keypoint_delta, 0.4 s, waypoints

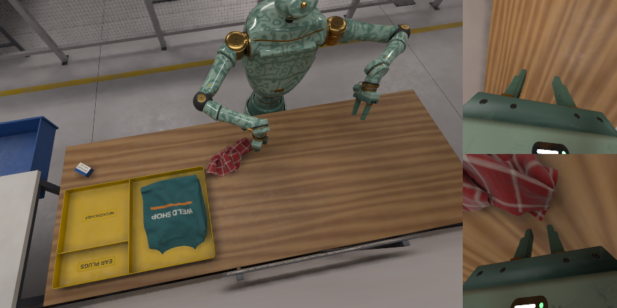R 112 1095 551, 1 100 0, 30 -1 95, 29. L 591 935 638, -11 82 -56, -21 54 82, 53. Base. Camera 1137, -2 91 42, 100 3 0

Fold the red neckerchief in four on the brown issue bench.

R488522505500499499500499499 L500500500500500500500500500 B500500500
